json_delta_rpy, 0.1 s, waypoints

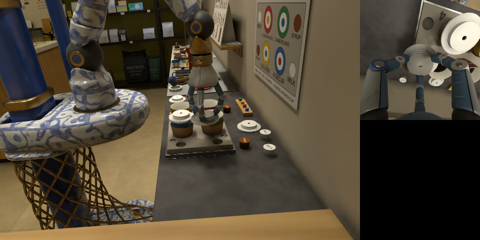R 425 -116 142, 0 -1 -100, 28 96 -1, 53, tips 0 -34 146, 30 18 146, -30 17 146. Base. Camera 369 -808 453, -3 90 -43, 100 -1 -9

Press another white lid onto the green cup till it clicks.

{"arm": {"position": {"x": 27.8, "y": 68.6, "z": 6.8}, "rotation": {"roll": 0.3, "pitch": -0.2, "yaw": 3.5}, "grip": 0.27, "thumb": {"thumb_x": 0.0, "thumb_y": 10.2, "thumb_z": -3.1}, "index": {"index_x": -13.5, "index_y": -7.5, "index_z": -4.6}, "middle": {"middle_x": 12.8, "middle_y": -6.9, "middle_z": -4.3}}, "base": {"forward": 0.2, "left": 0.1, "turn_left": 0.0}}
